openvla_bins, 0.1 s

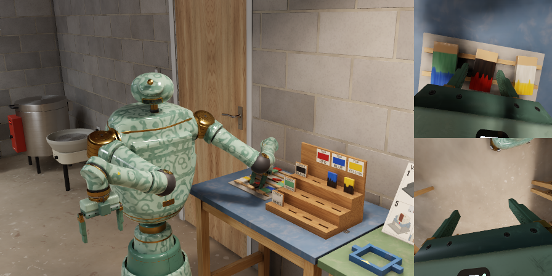R -331 300 1367, 3 96 29, 80 -19 57, 110. L 250 237 2187, -32 95 5, -54 -22 82, 63. Base. Camera 1663, -3 -96 -29

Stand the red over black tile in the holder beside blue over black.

128 128 128 128 128 128 255 128 128 128 128 128 128 81 128 128 128
